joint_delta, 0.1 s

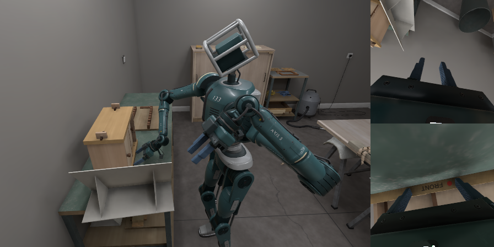R joints 68 35 -121 98 -2 -66 -60, 524 -195 20, 81 -11 -58, 13 99 -1, 110. L joints 116 106 -67 135 97 -89 -150, 324 402 462, 71 0 -70, 0 100 0, 38. Torso joints 504. Base. Camera 464 867 840, -20 -85 -49, -97 23 0

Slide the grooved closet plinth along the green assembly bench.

R507490508464517527491500 L498496498498497501501500 B500500500
